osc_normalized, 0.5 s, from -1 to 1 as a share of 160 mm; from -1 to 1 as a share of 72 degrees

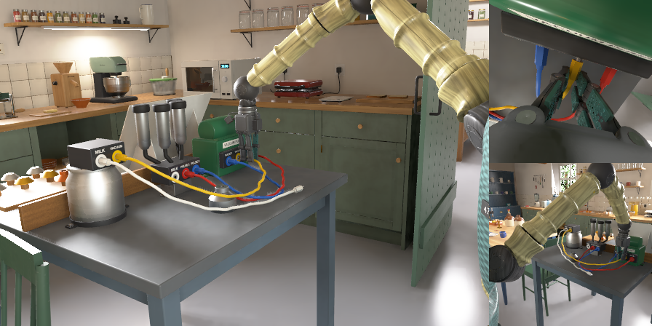R 640 -745 69, 0 1 -100, -58 -81 0, 16. Camera 626 769 433, 2 -97 -25, -100 -1 -4

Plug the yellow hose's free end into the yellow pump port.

[0.055, -0.031, 0.003, -0.005, -0.006, 0.004, 1.00]
